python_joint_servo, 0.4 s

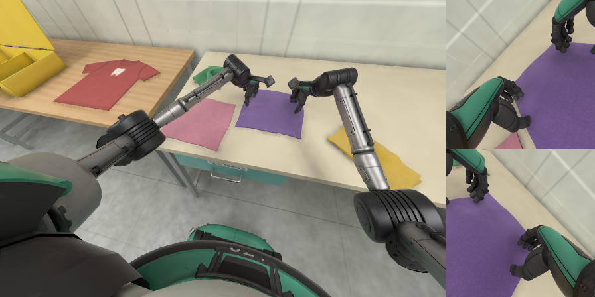R joints 49 13 -24 76 20 -68 9, 677 -136 841, 7 2 -100, 98 20 8, 46, tips 15 16 125, 21 77 125, 4 77 125, -12 78 121, -28 79 109. L joints 63 16 -52 68 32 -60 25, 682 50 839, 7 -2 -100, -96 27 -8, 45, tips 15 -17 125, 21 -77 125, 4 -77 125, -12 -77 122, -28 -79 109. Torso joints 228. Base. Head 14 49. Camera 136 19 1265, 53 16 -83, 24 -97 -4
right.servo_j([0.856, 0.219, -0.414, 1.318, 0.346, -1.193, 0.158])
right.gripper.move(0.046)
right.move_thumb(0.015, 0.016, 0.125)
right.move_index(0.021, 0.077, 0.125)
right.move_middle(0.004, 0.077, 0.125)
right.move_ring(-0.012, 0.078, 0.121)
right.move_little(-0.028, 0.079, 0.109)
left.servo_j([1.104, 0.271, -0.900, 1.185, 0.559, -1.054, 0.436])
left.gripper.move(0.045)
left.move_thumb(0.015, -0.017, 0.125)
left.move_index(0.021, -0.077, 0.125)
left.move_middle(0.004, -0.077, 0.125)
left.move_ring(-0.012, -0.077, 0.122)
left.move_little(-0.028, -0.079, 0.109)
torso.move(0.228)
base.move(0.000, 0.000, 0.000)
head.move(0.248, 0.849)

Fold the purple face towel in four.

right.servo_j([0.955, 0.230, -0.519, 1.144, 0.423, -1.156, 0.179])
right.gripper.move(0.045)
right.move_thumb(0.015, 0.017, 0.125)
right.move_little(-0.027, 0.080, 0.109)
left.servo_j([1.165, 0.178, -0.906, 0.961, 0.618, -1.034, 0.342])
left.move_index(0.021, -0.076, 0.125)
